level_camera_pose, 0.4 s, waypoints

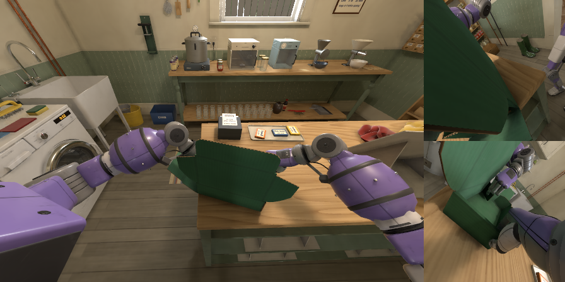R 205 456 321, -7 98 18, -97 -11 23, 0, tips 16 42 123, 16 60 124, 6 46 62, -10 42 56. L -14 464 286, 0 100 0, -95 0 31, 0, tips 10 -34 124, 18 -49 124, 6 -45 63, -10 -43 56. Base. Head 20 42. Camera 1379, 0 67 74, 100 0 0
R551614330493598518403489523000t500500500i500500500m500500500r500500500 L497616322500600500405500531000t500500500i500500500m500500500r500500500 B500500500 E500500

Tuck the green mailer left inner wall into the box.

R551619330493598516403490523000t503526487i504478490m500499501 L497616322500600500405500531032t507524499i498474501m500501508r500502507
